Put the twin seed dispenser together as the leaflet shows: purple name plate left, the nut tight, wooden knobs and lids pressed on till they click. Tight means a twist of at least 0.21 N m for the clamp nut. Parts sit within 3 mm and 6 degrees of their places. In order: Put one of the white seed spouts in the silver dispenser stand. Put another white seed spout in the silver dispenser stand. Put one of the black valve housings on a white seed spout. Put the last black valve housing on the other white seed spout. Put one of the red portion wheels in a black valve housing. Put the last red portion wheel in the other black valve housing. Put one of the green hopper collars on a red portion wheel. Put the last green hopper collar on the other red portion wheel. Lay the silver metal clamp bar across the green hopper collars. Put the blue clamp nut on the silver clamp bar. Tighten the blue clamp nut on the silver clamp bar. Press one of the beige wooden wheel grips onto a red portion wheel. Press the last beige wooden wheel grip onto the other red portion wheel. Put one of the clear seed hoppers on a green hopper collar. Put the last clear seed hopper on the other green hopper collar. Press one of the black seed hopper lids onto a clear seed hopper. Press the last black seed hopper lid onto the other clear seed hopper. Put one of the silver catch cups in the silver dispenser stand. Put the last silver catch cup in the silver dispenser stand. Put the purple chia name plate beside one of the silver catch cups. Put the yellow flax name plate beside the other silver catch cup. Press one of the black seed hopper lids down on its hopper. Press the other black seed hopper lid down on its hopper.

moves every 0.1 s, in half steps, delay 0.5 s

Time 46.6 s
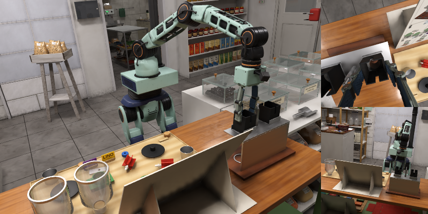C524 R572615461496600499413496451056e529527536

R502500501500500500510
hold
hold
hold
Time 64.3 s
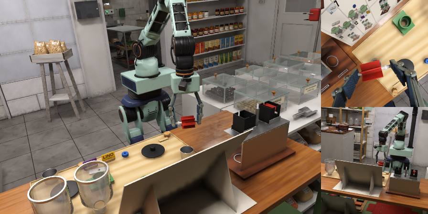C524 R519616462499600500400499497085e511507540

R590464500501556498500
R589466499500556500500
R586468500498554499500
R575480501498544499500
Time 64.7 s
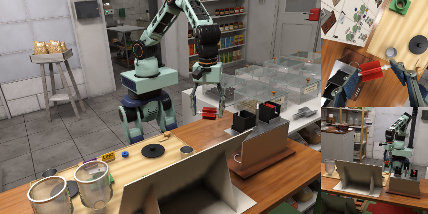C524 R539608462499600500408499539085e520510543

R555496502501534498500
R531520498501522498500
R514536498500510497500
R506526499
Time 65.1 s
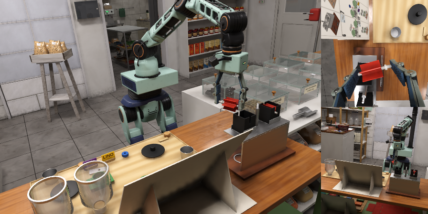C524 R559600462499600501433499574085e529518543

hold
R500500500
hold
hold
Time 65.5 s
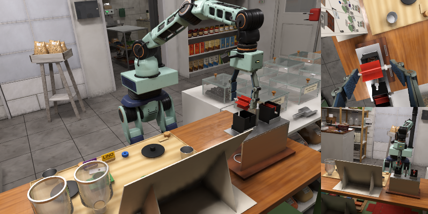C524 R569603462499600501451499587085e533525541

R498508499
R498516499500500503500
R501516498e510514500
R501510498
R500508500
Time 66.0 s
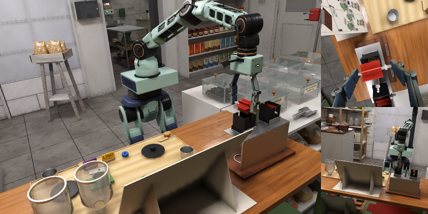C524 R570604462500600501451500587085e533525541

R499510502
hold
hold
hold
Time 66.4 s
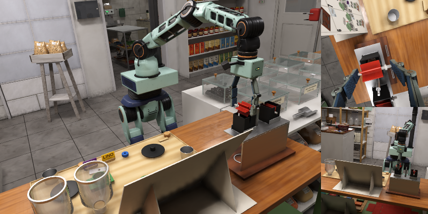C524 R570607462499600501451499587085e535527541

R500512500
R500526500
R500532500
R500530500
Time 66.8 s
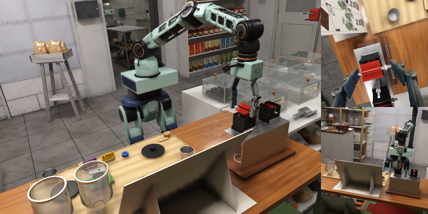C524 R570608462499600501451499587085e535528541

R500530500
R501528498
R501516498
hold
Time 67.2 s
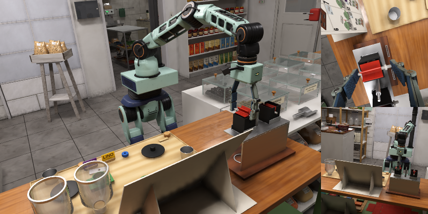C524 R570612462499600501451499587085e536529541

R499500502
hold
R500500500500500500510
hold
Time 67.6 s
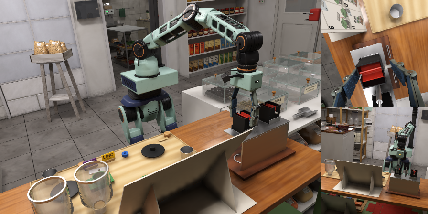C524 R570618462499600501451499587085e537531541

hold
hold
hold
hold
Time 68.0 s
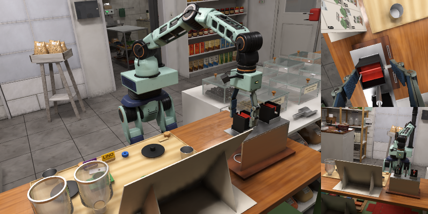C524 R570618462499600501451499587085e537531541

R497466500
R493432500500498500477
R473428496498492499500
R451452493499486502500
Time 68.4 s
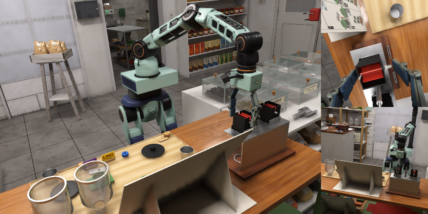C524 R570618462499600501451499587095e537531541

R423482487498476503500
R397512483498468503500
R381528482498464503500e468466500
R375534480498462503500e466472496
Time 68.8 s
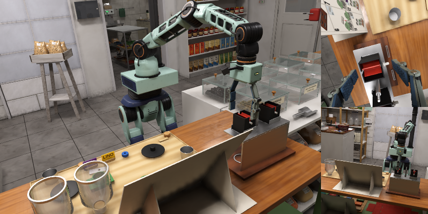C524 R568609462499600500450499587091e535528541

R373536482496460502500
R373536482496460502500
R373534482497460505500
R376536481497460505500
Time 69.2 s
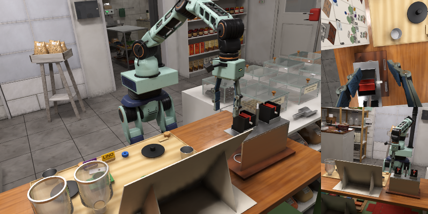C524 R550607459498600498434500575072e529519543

R378536482496460502500
R373536482496460502500
R373536482496460502500
R376538481494460501500
